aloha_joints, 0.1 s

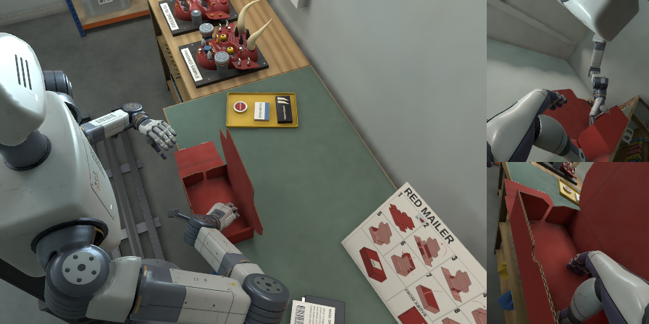R joints 66 24 -125 110 3 -52 91, 371 -4 17, 2 1 -100, 76 65 2, 84, tips 15 -3 125, 21 96 125, 4 95 125, -13 96 122, -28 97 106. L joints -20 17 25 79 126 -103 -109, 288 273 99, 33 -86 -39, -13 37 -92, 96, tips 17 11 123, 21 -106 124, 4 -107 125, -13 -108 121, -29 -105 101. Torso joints 871. Camera 254 -497 1181, 20 50 -84, 93 -37 0
[-0.352, 0.304, 0.437, 1.371, 2.195, -1.797, -1.911, 1.00, 0.017, 0.011, 0.123, 0.021, -0.106, 0.124, 0.004, -0.107, 0.125, -0.013, -0.108, 0.121, -0.029, -0.105, 0.101, 1.148, 0.421, -2.190, 1.919, 0.053, -0.902, 1.581, 0.87, 0.015, -0.003, 0.125, 0.021, 0.096, 0.125, 0.004, 0.095, 0.125, -0.013, 0.096, 0.122, -0.028, 0.097, 0.106, 0.871]

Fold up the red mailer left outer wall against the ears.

[-0.348, 0.306, 0.436, 1.369, 2.195, -1.795, -1.907, 1.00, 0.015, 0.012, 0.123, 0.022, -0.107, 0.123, 0.004, -0.106, 0.125, -0.013, -0.107, 0.121, -0.028, -0.104, 0.102, 1.137, 0.415, -2.195, 1.893, 0.054, -0.883, 1.582, 0.87, 0.016, 0.000, 0.125, 0.021, 0.096, 0.125, 0.005, 0.101, 0.126, -0.013, 0.096, 0.122, -0.028, 0.097, 0.107, 0.870]
